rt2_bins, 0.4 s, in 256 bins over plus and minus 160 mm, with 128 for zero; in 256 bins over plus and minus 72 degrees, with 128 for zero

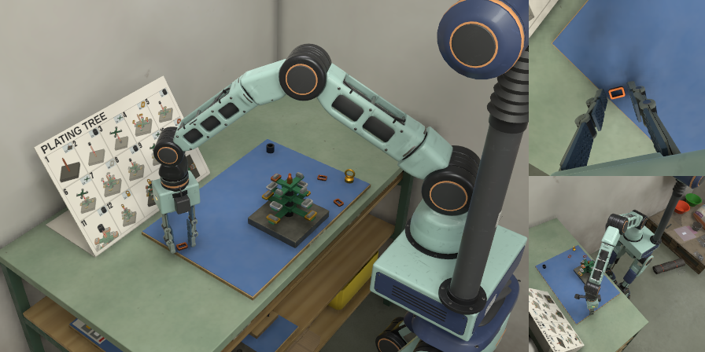R 573 237 34, 0 0 -100, -45 -89 0, 38. Base. Camera -315 1052 1156, 48 -62 -61, -79 -61 0

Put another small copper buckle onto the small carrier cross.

0 128 128 128 128 128 128 220 128 128 128
